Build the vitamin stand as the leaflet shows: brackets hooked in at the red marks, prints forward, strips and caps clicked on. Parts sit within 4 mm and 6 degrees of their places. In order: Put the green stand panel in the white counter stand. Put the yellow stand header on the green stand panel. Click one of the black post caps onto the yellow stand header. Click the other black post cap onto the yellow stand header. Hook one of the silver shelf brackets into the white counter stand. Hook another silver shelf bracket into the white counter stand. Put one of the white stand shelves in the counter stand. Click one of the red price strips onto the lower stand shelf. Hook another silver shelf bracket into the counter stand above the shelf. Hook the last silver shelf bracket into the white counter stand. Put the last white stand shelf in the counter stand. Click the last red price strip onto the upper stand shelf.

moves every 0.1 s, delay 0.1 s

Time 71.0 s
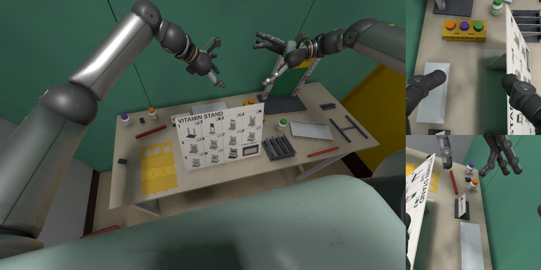C557 R555587386406535499482453586126t500424645i523602629m500574646r477603629e630547301 L519601382565572521522508403057t500538645i523397629m500464647r477398629e430565309

B488546500
B489541500
B491534500
B492529500
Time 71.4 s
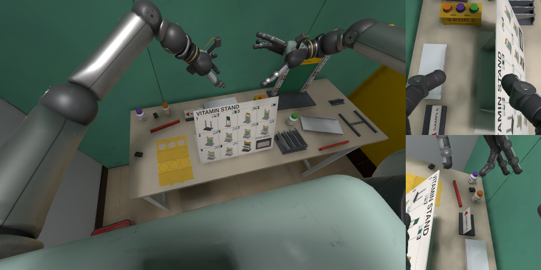C557 R555587386406535499482453586126t500424645i523602629m500574646r477603629e630547301 L519601382565572521522508403057t500538645i523397629m500464647r477398629e430565309

B494523500
B495518500
B497511500
hold
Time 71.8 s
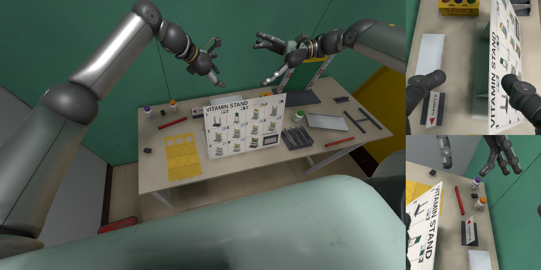C557 R556587386406534499482453586126t500424645i523602629m500574646r477603629e630547301 L519601382565573521522508403057t500538645i523397629m500464647r477398629e430565309

hold
hold
hold
hold
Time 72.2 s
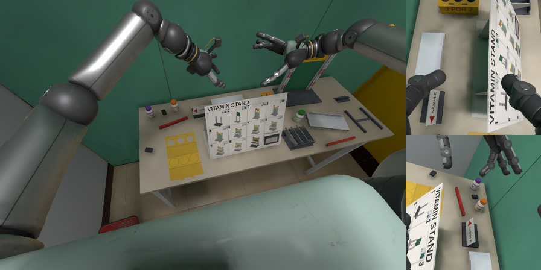C557 R555588386406534499482453586126t500424645i523602629m500574646r477603629e629547301 L519601382565573521522508403057t500538645i523397629m500464647r477398629e429565308

hold
hold
hold
hold
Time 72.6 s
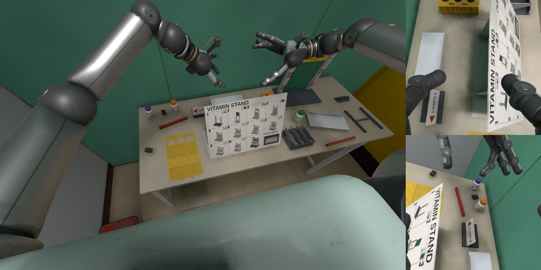C557 R555587386406534499482453586126t500424645i523602629m500574646r477603629e629547301 L519601381565573521522509403057t500538645i523397629m500464647r477398629e429565308

hold
R492502493500501498500t500502500m500497500 L491502496502498501500
R482505487500502495500t500506500m500494500 L481506494504496502500
R470510479499504491500t500509500m500491500 L468510491505494504500
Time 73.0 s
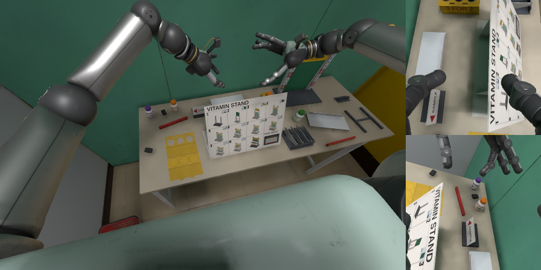C557 R554588385406535500482453587126t500425645i523602629m500573646r477603629e629547300 L517601381564573523523510403057t500538645i523397629m500464647r477398629e427566307

R461515474499506489500t500510500m500490500 L459513490507493506500
R459519472500506488500t500511500m500490500 L455516489508492507500
R460521472501506488500t500509500m500490500 L456517489508491507500
R461523473501506489500t500507500m500489500 L456517490507491507500
